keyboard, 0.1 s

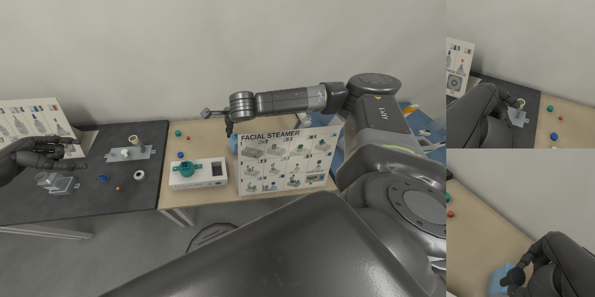R 26 462 432, 0 100 0, -13 0 99, 12, tips 15 28 124, 15 65 126, 7 45 62, -10 43 56, -22 42 51. L -379 322 214, 56 70 43, 61 0 -79, 54, tips 16 0 125, 15 -93 126, 6 -44 74, -10 -40 66, -22 -39 59. Base. Head -23 54. Camera 692, 0 81 58, 100 0 0

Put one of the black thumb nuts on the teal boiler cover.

R> a22 s10 q7 x12
